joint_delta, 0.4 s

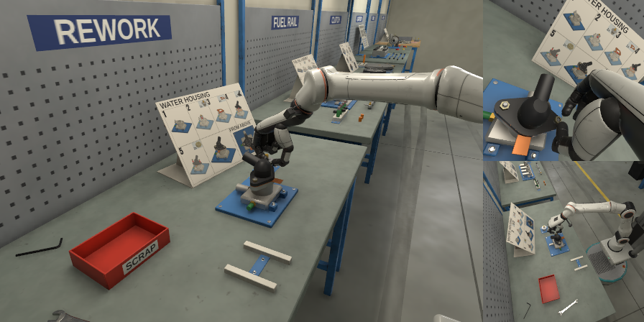R joints 22 13 84 -7 55 -25, 684 -207 980, -1 2 -100, 97 -25 -1, 3, tips 24 49 155, 25 85 156, 9 61 105, -14 57 94, -30 56 85. Torso joints 327. Base. Camera 349 588 1396, 44 -79 -43, -88 -48 0

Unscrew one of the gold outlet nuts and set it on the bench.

R437487517268518862499t500500500i500500500m500500500r500500500l500500500 B500500500
